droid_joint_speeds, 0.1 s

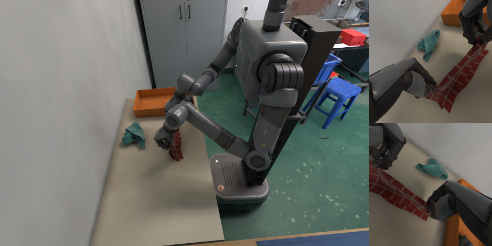R joints 20 24 -55 118 8 -93 66, 445 -1 89, -19 6 -98, 98 1 -19, 0, tips 17 46 120, 24 58 125, 6 55 125, -13 50 121. L joints 3 23 -22 122 18 -89 17, 473 173 90, -21 4 -98, -94 27 21, 0, tips 15 -39 123, 24 -51 125, 6 -51 125, -13 -47 121. Torso joints 712. Base. Camera 376 719 780, 2 -70 -71, -100 2 -4

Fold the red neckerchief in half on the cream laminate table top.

[0.05, -0.01, 0.06, -0.10, 0.13, 0.03, -0.09, 1.00, 0.000, 0.000, 0.000, 0.000, 0.000, 0.000, 0.000, 0.000, 0.000, 0.000, 0.000, 0.000, 0.09, -0.04, -0.01, -0.11, 0.00, -0.09, 0.08, 1.00, 0.000, 0.000, 0.000, 0.000, 0.000, 0.000, 0.000, 0.000, 0.000, 0.000, 0.000, 0.000, 0.000, 0.000, 0.000, 0.00]
